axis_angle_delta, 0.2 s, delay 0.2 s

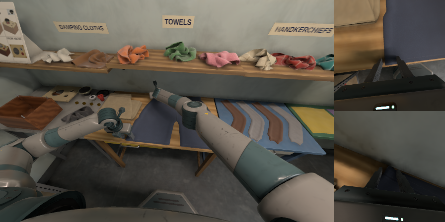R 889 165 800, 74 17 -65, 26 -97 3, 52. L 459 290 798, 18 -3 -98, 0 -100 3, 52. Base. Camera 134 11 1434, 67 6 -74, 10 -100 0

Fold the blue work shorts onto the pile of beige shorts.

right position: 0.0 0.0 -0.3
left position: -0.1 0.0 -0.2
base: 0.0 0.0 0.0
